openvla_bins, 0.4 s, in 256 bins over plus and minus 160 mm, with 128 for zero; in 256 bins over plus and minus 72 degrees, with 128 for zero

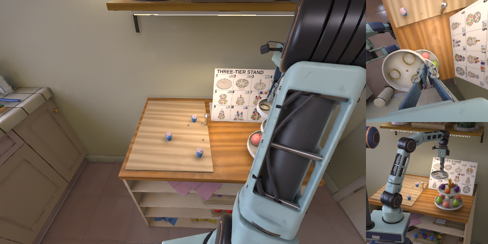R 342 -98 593, -1 75 66, 2 -66 75, 4. Base. Camera 620, 0 -74 -67

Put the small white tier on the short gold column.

175 126 130 130 128 128 1 128 128 128
